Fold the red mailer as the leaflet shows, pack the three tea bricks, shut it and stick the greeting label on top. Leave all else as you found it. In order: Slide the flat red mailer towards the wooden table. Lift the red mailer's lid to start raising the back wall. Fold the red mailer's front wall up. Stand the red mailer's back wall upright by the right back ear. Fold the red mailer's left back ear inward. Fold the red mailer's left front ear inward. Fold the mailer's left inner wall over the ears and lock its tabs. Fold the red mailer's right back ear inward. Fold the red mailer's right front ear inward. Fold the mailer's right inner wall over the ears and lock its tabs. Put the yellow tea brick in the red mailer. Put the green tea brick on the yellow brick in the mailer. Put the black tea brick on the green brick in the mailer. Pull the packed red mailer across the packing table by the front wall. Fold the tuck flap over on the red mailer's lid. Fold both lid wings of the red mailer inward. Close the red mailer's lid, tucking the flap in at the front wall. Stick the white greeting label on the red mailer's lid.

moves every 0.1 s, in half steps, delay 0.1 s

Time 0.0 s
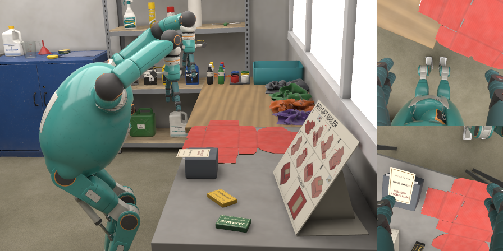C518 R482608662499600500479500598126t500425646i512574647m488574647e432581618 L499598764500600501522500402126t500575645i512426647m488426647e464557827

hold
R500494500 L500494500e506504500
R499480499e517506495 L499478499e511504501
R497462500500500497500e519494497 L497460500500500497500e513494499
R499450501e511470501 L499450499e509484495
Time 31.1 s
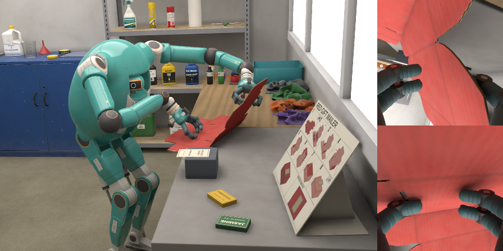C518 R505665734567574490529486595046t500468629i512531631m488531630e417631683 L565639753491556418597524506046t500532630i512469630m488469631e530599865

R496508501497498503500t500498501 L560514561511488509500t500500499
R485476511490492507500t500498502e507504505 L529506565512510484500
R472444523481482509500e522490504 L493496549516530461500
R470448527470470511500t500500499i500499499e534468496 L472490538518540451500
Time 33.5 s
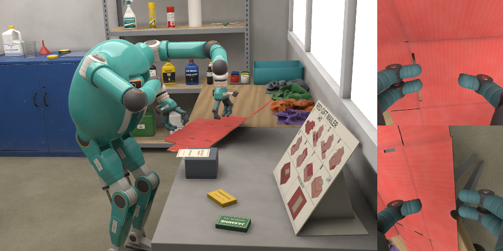C518 R484662753544588484425547547046t500468630i512531631m488531630e443611688 L534654752503600495441498419046t500532629i512469630m488469631e529585831

L495572494
L500558500
L499540501
L500526500
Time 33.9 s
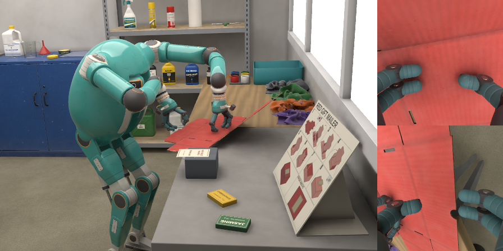C518 R484662753545588484425547547046t500468630i512531631m488531630e443611688 L532666751503600499435501424046t500532629i512469630m488469629e527592824

Li500500501
Lm500500503
Lt500501502i500501502
Lt500501503i500501503m500500504
L499524501499500501500
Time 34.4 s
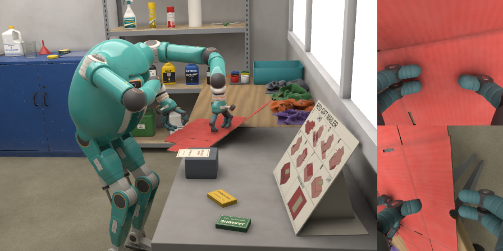C518 R483662753544588484425547547046t500468630i512531631m488531630e443611688 L532666751504600499435501424046t500532628i512469629m488469628e527593824

R503500497 Lm500500504
R504500496 Lt500501503m500500505
hold
Li500500503
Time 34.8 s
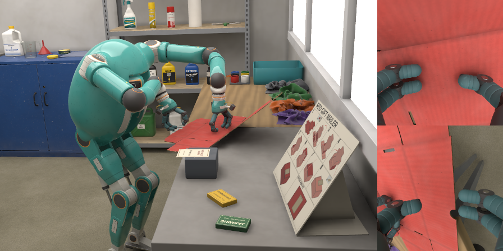C518 R484662753545588484425547547046t500468630i512531631m488531630e443611688 L532666751504600498435501424046t500532629i512469630m488469629e527593824

L500526500
hold
R504516496500498500500 Lm500499505
R508542491500494500500
R519548483500494500500
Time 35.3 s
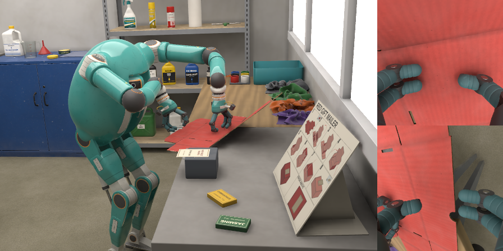C518 R484665753545588484425547546046t500468630i512531631m488531630e442611688 L532666751504600499435501424046t500532629i512469631m488469630e527593824

R540526475500496500500e488492489 Lt500502503i500500502
R542486475e498470489
R528444483501500501500e506454489
R522426488503500503500 Lt500502502
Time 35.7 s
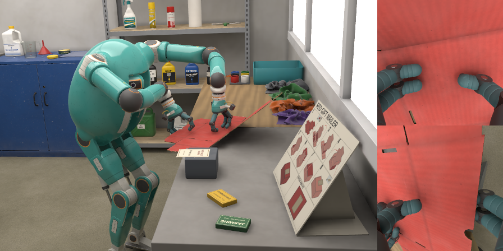C518 R491666748545588485423546544047t500468630i512531631m488532630e440610686 L532666751504600499435502424045t500531630i512469631m488469630e527592824

R535422482m500497500
R552434475
R566452465i500497499m500495499 Lt500503502i500500501m500498504
R573476462500500500500i500496498m500494498
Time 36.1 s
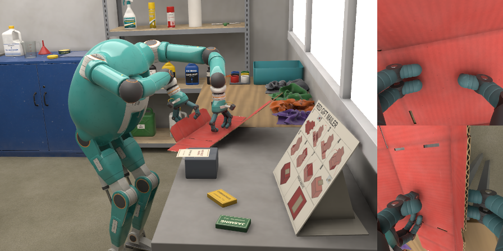C518 R499652744544589486423545545049t500468630i512534632m488535632e441600684 L532666751504600499435502424045t500532630i512469631m488469630e527592824

R577500460m500493498e507488502 L499528501
R567520464i500495498m500493498
R551528470
R512516492i500496499
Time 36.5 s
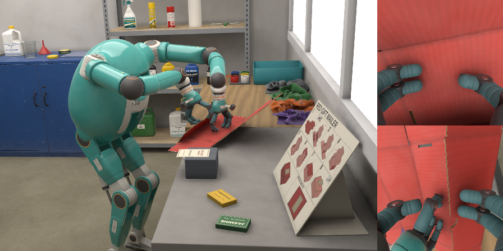C518 R513652737544589486423545545046t500468630i512532630m488529630e442598684 L532666751504600499435501424046t500532630i512469631m488470630e527593824

R458486522i500496500m500500499 Lm500497505
R433454527t500496506i500507513m500512513
R443426508503500500500t500489514i500512517m500516519
R458426468513504499500t500488514i500511514m500515517e446452460 Li500499501m500496505
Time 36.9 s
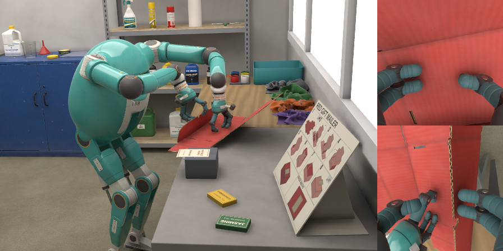C518 R504646740545588486423546545051t500466633i512534636m488534636e441597683 L532666751504600499435501424046t500532630i512469631m488470630e527593824

R466452423528510502500i500506507m500508507
R471476392541512504500i500506505m500502501 L497526503497500497500
R473492382547512504500i500503502m500500499 L494526505492498488500t500503502
R480500384545514505500i500501500 L492524509488496481500t500503501i500499500
